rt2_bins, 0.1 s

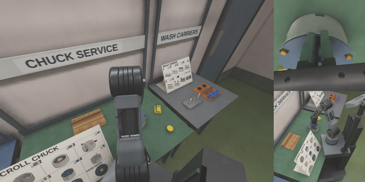R 248 -258 93, -1 0 -100, 96 29 0, 9. Base. Head -59 41. Camera -17 94 765, 39 -65 -65, -86 -51 0

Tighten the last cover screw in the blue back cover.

0 128 128 128 128 128 128 204 128 128 128 128 128
